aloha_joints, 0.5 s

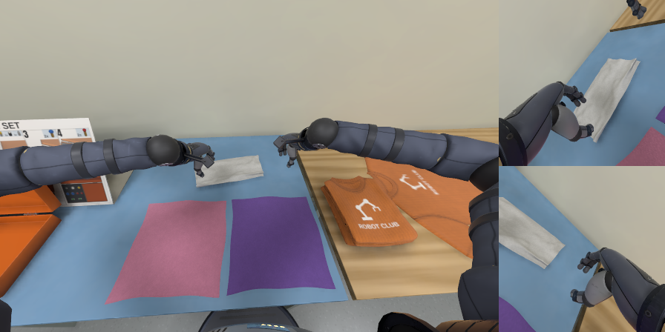R joints 91 50 -95 112 54 -62 62, 572 -163 111, 7 1 -100, 98 19 7, 44, tips 15 17 124, 24 77 125, 6 77 125, -10 40 66, -22 39 59. L joints 94 48 -102 116 48 -56 63, 554 132 98, 13 0 -99, -93 34 -12, 47, tips 15 -16 124, 24 -78 126, 6 -78 125, -10 -40 66, -21 -39 60. Torso joints 620. Base. Head -3 46. Camera 131 -4 533, 70 -4 -72, -5 -100 0
[1.640, 0.841, -1.788, 2.032, 0.835, -0.985, 1.095, 0.49, 0.015, -0.016, 0.124, 0.024, -0.078, 0.126, 0.006, -0.078, 0.125, -0.010, -0.040, 0.066, -0.021, -0.039, 0.060, 1.585, 0.868, -1.659, 1.955, 0.934, -1.090, 1.075, 0.46, 0.015, 0.017, 0.124, 0.024, 0.077, 0.125, 0.006, 0.077, 0.125, -0.010, 0.040, 0.066, -0.022, 0.039, 0.059, 0.620, 0.000, 0.000, 0.000, -0.051, 0.800]

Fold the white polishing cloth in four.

[1.674, 0.766, -1.826, 1.803, 1.244, -0.720, 0.507, 0.51, 0.015, -0.015, 0.124, 0.024, -0.078, 0.126, 0.006, -0.079, 0.125, -0.010, -0.040, 0.066, -0.021, -0.039, 0.060, 1.603, 0.948, -1.650, 1.926, 1.033, -1.094, 0.984, 0.46, 0.015, 0.018, 0.124, 0.024, 0.077, 0.125, 0.006, 0.077, 0.125, -0.010, 0.040, 0.066, -0.021, 0.039, 0.059, 0.619, 0.000, 0.000, 0.000, -0.051, 0.800]
